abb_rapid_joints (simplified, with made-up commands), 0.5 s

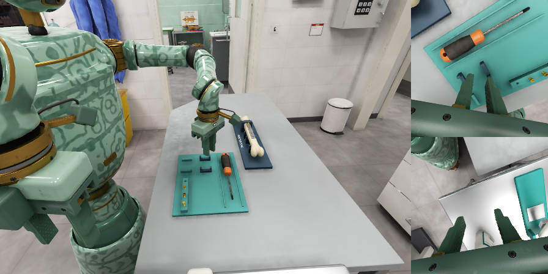R joints 122 67 -98 116 -118 123 -96, 410 -322 1101, 0 -1 -100, 98 21 0, 51. L joints 94 29 -95 100 117 -102 81, 473 109 939, 0 1 -100, -37 -93 -1, 21. Torso joints 321. Base. Camera 634 -413 1345, -26 80 -54, 95 29 -3
T_ROB_R: MoveAbsJ [121.9,67.1,-97.8,116.1,-118.1,123.3,-95.5], v10, fine, tool0;
T_ROB_R: g_MoveTo 50.5;
T_ROB_L: MoveAbsJ [93.9,29.3,-94.7,100.3,117.3,-102.1,81.2], v10, fine, tool0;
T_ROB_L: g_MoveTo 21.2;
Set_torso [321.2];
Set_base [0.0,0.0,0.0];

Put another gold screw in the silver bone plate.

T_ROB_R: MoveAbsJ [121.9,67.0,-97.8,116.1,-118.0,123.2,-95.4], v10, fine, tool0;
T_ROB_L: MoveAbsJ [92.1,12.7,-95.1,96.7,116.2,-102.0,77.4], v300, fine, tool0;
Set_base [-0.1,0.0,0.0];
